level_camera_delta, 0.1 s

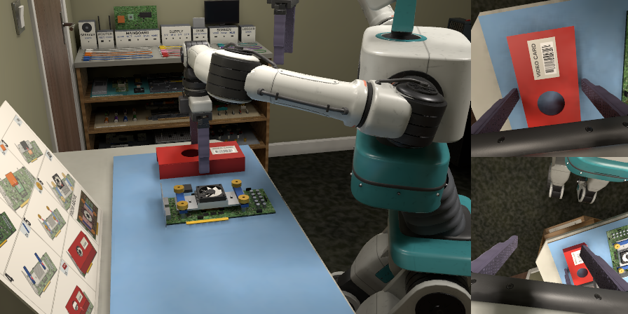R 124 267 1227, 0 100 0, -26 0 -97, 128. L -90 501 1106, 0 100 0, 22 0 -98, 128. Base. Camera 1393, 0 41 91, 100 0 0

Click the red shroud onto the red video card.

R500500500 L500504500500500500466 B500500500
